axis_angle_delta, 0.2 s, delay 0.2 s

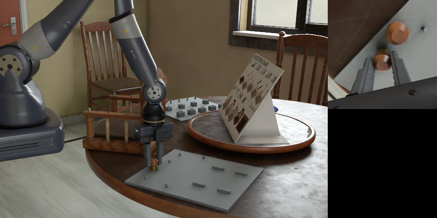R 416 -151 38, -1 0 -100, 100 7 -1, 27. Base. Camera -83 -1221 535, 43 86 -27, 90 -44 1

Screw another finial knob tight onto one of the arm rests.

position: 0.0 0.0 2.7; rotation: 0.21 -0.52 0.83 0.3; gripper: 0.0
base: 0.0 0.0 0.0
